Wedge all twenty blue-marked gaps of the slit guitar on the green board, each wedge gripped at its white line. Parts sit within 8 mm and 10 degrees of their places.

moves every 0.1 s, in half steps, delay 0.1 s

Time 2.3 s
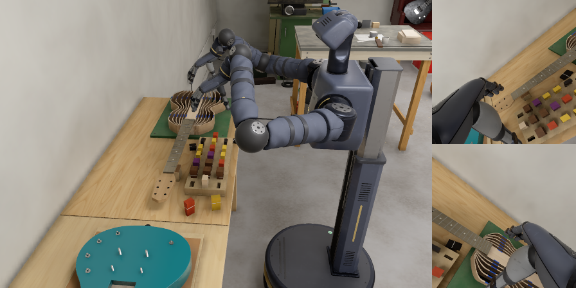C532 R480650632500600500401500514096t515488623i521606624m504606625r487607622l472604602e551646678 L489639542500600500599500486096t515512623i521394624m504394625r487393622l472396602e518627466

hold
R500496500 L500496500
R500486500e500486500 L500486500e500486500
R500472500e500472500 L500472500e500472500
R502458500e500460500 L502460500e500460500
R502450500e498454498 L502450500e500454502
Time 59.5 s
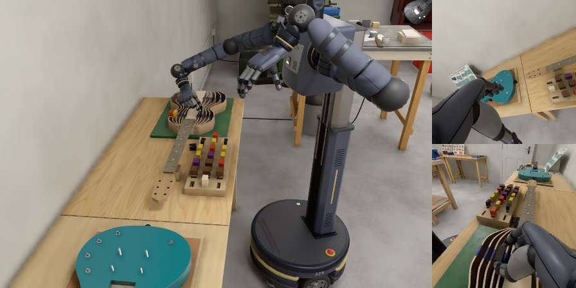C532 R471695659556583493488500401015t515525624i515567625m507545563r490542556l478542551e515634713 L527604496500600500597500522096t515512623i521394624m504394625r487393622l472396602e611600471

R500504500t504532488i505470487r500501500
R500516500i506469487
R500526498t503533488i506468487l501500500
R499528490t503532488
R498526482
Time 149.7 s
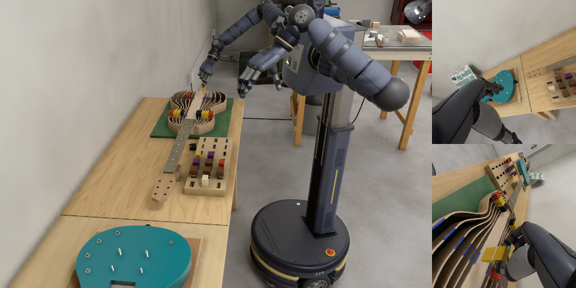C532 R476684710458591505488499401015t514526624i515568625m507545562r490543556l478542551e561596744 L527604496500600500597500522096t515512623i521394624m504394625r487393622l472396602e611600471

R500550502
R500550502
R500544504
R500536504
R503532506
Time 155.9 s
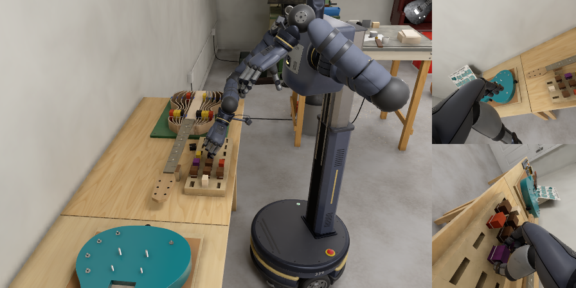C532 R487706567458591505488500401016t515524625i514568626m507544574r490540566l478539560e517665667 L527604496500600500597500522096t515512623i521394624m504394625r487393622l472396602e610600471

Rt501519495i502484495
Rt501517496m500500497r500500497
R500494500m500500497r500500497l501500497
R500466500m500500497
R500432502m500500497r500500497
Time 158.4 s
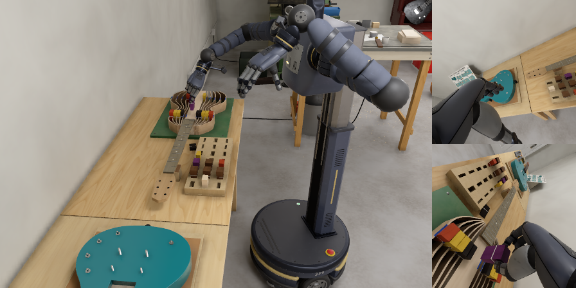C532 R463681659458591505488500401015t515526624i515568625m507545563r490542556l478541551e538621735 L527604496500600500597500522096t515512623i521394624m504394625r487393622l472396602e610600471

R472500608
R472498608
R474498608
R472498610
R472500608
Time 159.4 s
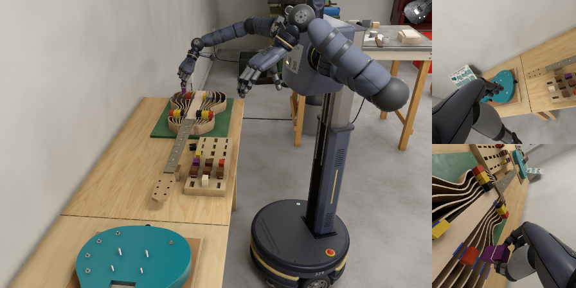C532 R449684712458591505488500401015t515526624i515568625m507545563r490542556l478541551e543616739 L527604496500600500597500522096t515512623i521394624m504394625r487393622l472396602e610600471

hold
hold
hold
hold
R500520500500500504500t502521494i504480494r500501500l500501500
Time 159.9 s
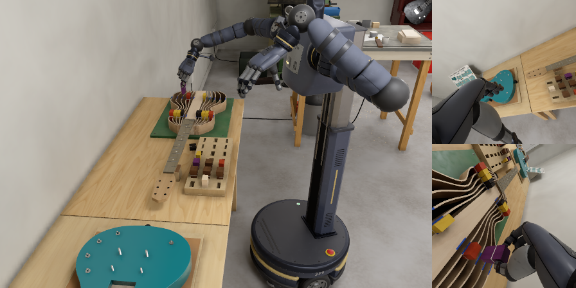C532 R448684713458591505488500401015t515526624i515568625m507545563r490542556l478541551e543617739 L527604496500600500597500522096t515512623i521394624m504394625r487393622l472396602e610600471

R502542500501498508500t502522493i504479493
R504552500e491518495
R502548502t502522493e491518493
R500542502e491520493
R503538506e491522493
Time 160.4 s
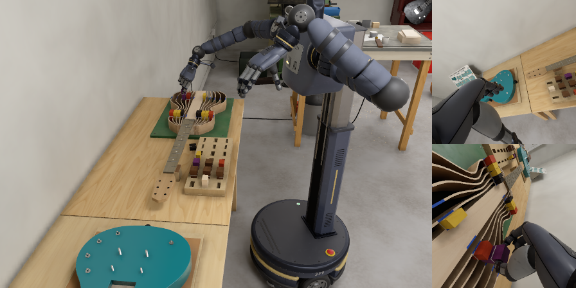C532 R448695713455589505489500401014t515527624i516568625m507545563r490543556l478542551e542620738 L527604496500600500597500522096t515512623i521394624m504394625r487393622l472396602e611600471

R501532506e493518493
R501530506
R500518504
hold
hold
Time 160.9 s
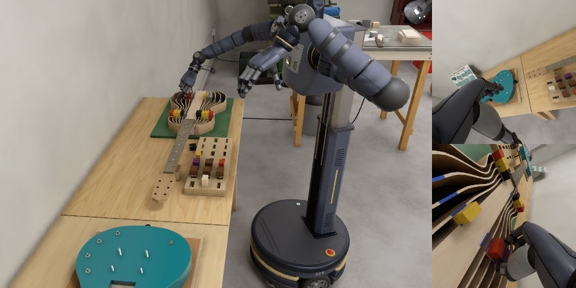C532 R448702715455589505489500401014t515527624i516568625m507545563r490543556l478542551e541624736 L527604496500600500597500522096t515512623i521394624m504394625r487393622l472396602e611600471

hold
R500498500
R500494500
R500494500
R500494500
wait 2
R500498500t501511497i501489497
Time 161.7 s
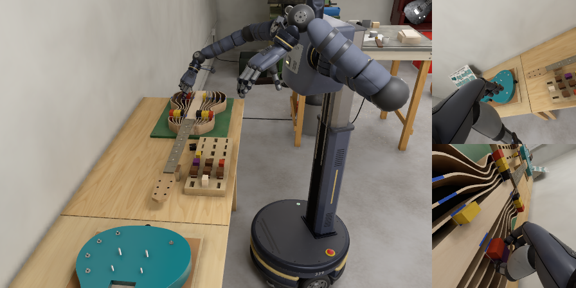C532 R448702715455589505489500401014t516527624i516568625m507545563r490543556l478542551e541624736 L527604496500600500597500522096t515512623i521394624m504394625r487393622l472396602e611600471

R500496500t499500500i499500500
R500470500t500498500i500502500
R500438498t499497500i500503500
R506422477t500497500i501503500
R511428453t500492500i500506500m500499504r500499502l500499501
R514456424m500498507r500500504l501498505
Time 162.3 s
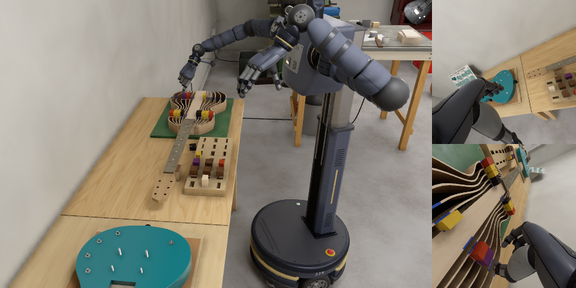C532 R449689712455589505489500401020t516523624i516572626m507545563r490543556l478542551e543618738 L527604496500600500597500522096t515512623i521394624m504394625r487393622l472396602e611600471

R515486404i499503500m500498508r500499505l500499503
R518502393t499498500m499500506r500499503l501498505
R518504391m499501504r500497504l501499504
R518504391m500501503
R518504391500500498500m500500502r500499503
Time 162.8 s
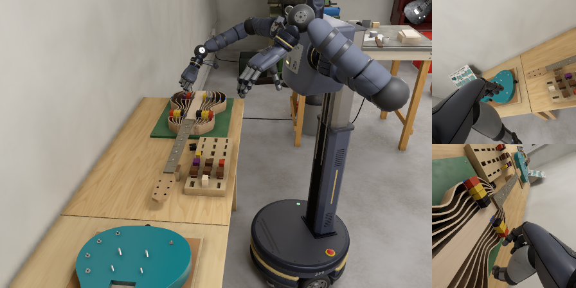C532 R453686689455589506489500401028t515517624i515576626m506543572r490541562l478539557e543616739 L527604496500600500597500522096t515512623i521394624m504394625r487393622l472396602e611600471

R518504391r500500502l500500501
R518506393t500505500i500496500r500501502l500500501e468528479
R518506393t500506499i500494499
R518504393t500503500i500497500
R518504393498500498500t500506499i500494499
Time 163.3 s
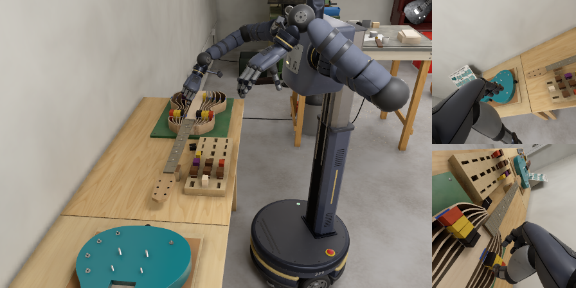C532 R458687657456590506489501401021t515521624i515572625m506543574r490540566l479539560e535624734 L527604496500600500597500522096t515512623i521394624m504394625r487393622l472396602e611600471

R518504393t501512498i501488498m500500497r500500497l500500497
R518504391t500502500i500497500m500500501r500499500l501500500
R516504394t500496501i500504501m500500501r500500501l500500501
R518504393i499508501
R518504393
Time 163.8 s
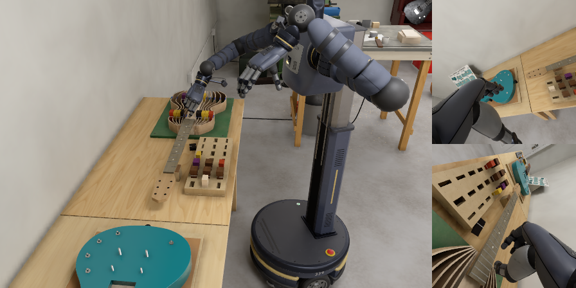C532 R463688628457590505489500401017t515524624i516569625m506543574r490540566l479539559e524638721 L527604496500600500597500522096t515512623i521394624m504394625r487393622l472396602e610600471

R518504393500502498500
R518506393
R518504393
R518504393
R518504393e473526406
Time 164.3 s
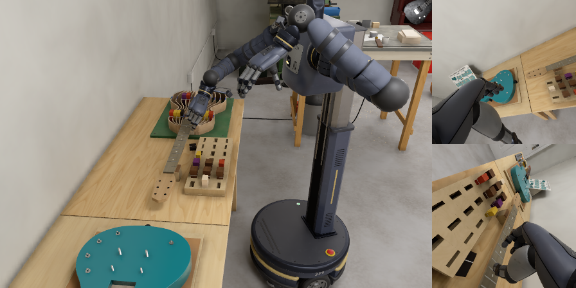C532 R468690599458590505488500401021t515522625i515572625m506543574r490540566l478539560e515651699 L527604496500600500597500522096t515512623i521394624m504394625r487393622l472396602e610600471

R518506393e477522406
R518510393
R519520399
R514534426
R507544457498500500500
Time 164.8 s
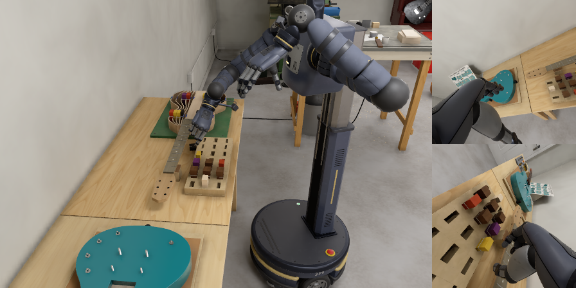C532 R473693574458591506488500401021t515522625i515572625m506543574r490540566l478539560e510657673 L527604496500600500597500522096t515512623i521394624m504394625r487393622l472396602e610600471

R504532483
R502512498
hold
hold
R500516500
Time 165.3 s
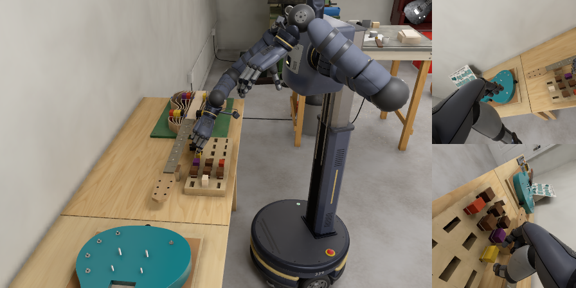C532 R474699568458591505488500401021t515522625i515572625m506543574r490540566l478539560e512660667 L527604496500600500597500522096t515512623i521394624m504394625r487393622l472396602e610600471

R500530498500502500500
R500536498
R500530500
R500518502
hold
